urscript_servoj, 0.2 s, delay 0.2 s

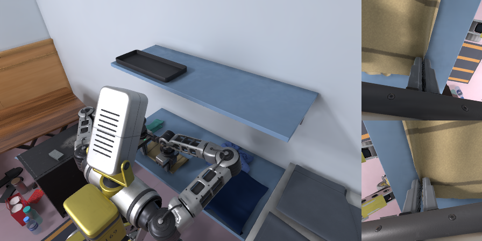R joints 105 12 -99 111 -79 75 7, 320 35 16, -1 8 -100, 100 -1 -1, 6. L joints 88 62 -82 132 94 -94 -20, 321 203 15, -1 -3 -100, -100 2 0, 3. Torso joints 185. Base. Camera -152 -477 873, 59 51 -63, 64 -76 -3
servoj([1.8308, 0.2168, -1.7249, 1.9445, -1.3709, 1.3081, 0.1295]) # right
rq_move(240) # right
servoj([1.5366, 1.0739, -1.4314, 2.3091, 1.6486, -1.6323, -0.3492]) # left
rq_move(248) # left
set_torso([0.185])
set_base([0.000, 0.000, 0.0000])

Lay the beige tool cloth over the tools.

servoj([1.8344, 0.2162, -1.7218, 1.9566, -1.3694, 1.3081, 0.1428]) # right
rq_move(195) # right
servoj([1.5395, 1.0787, -1.4262, 2.3214, 1.6559, -1.6363, -0.3327]) # left
rq_move(195) # left
set_base([0.000, 0.000, -0.0003])
